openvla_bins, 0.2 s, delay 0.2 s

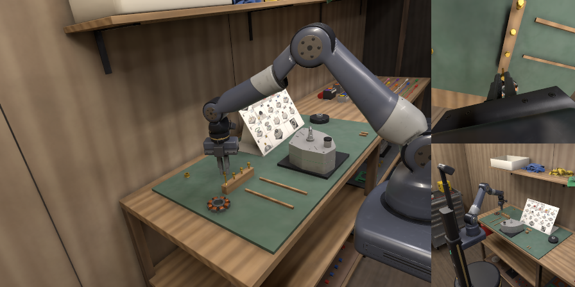R 31 95 976, 13 91 40, 96 -2 -26, 9. Base. Camera 581, -13 -91 -40

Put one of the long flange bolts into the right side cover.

142 111 123 123 92 112 0 128 128 128
